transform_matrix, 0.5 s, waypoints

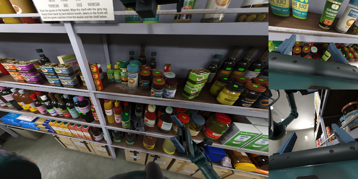R 364 -115 1083, 12 65 75, 98 -18 -1, 100. L 442 7 1481, 95 -24 -21, -24 -97 1, 93. Base. Head 10 35. Camera 116 15 1439, 81 14 -57, 17 -98 0
right matrix: -0.124 0.984 0.124 0.364 -0.736 -0.175 0.654 -0.115 0.665 -0.010 0.746 1.083; gripper: 0.100
left matrix: 0.208 -0.245 0.947 0.442 -0.041 -0.970 -0.242 0.007 0.977 0.012 -0.211 1.481; gripper: 0.093
base: 0.000 0.000 0.000
head: 0.175 0.611

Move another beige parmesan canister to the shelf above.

right matrix: -0.124 0.984 0.125 0.364 -0.736 -0.176 0.654 -0.115 0.665 -0.011 0.747 1.083
left matrix: 0.218 -0.089 0.972 0.523 -0.008 -0.996 -0.089 0.077 0.976 0.012 -0.218 1.347
